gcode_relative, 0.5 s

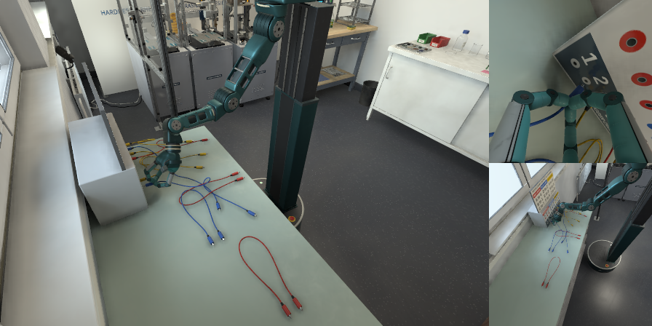R 691 167 50, 66 -2 -75, 34 -88 33, 1, tips 0 -10 137, 5 3 134, -9 5 138. Base. Camera 748 990 792, -38 -66 -64, -88 48 2

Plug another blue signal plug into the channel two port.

G91 G1 X10.2 Y0.3 Z-0.3 A0.1 B2.7 C2.7 S0.0
